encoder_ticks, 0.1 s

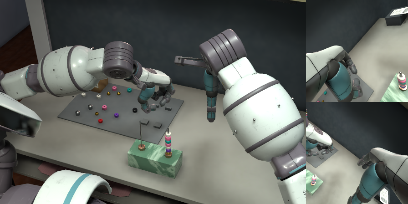R joints 97 78 -22 125 -99 97 -140, 590 -403 306, 0 0 -100, 100 0 0, 119, tips 21 -14 152, 30 130 154, 6 130 155. L joints 116 13 -68 106 55 -88 51, 693 -207 160, 1 -1 -100, -83 56 -1, 5, tips 24 -40 133, 26 -77 135, 9 -54 92. Torso joints 271. Base. Camera -407 -519 1071, 76 22 -61, 26 -96 -3
3148,2933,1793,3475,927,3156,450,119,21,-14,152,30,130,154,6,130,155,3369,2200,1271,3254,2669,1047,2625,5,24,-40,133,26,-77,135,9,-54,92,271,0,0,2048

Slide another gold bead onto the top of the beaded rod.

3149,2933,1793,3474,927,3156,450,119,21,-14,152,30,130,154,6,130,155,3354,2229,1275,3217,2651,1071,2600,5,24,-40,133,26,-77,135,9,-55,92,271,0,0,2048
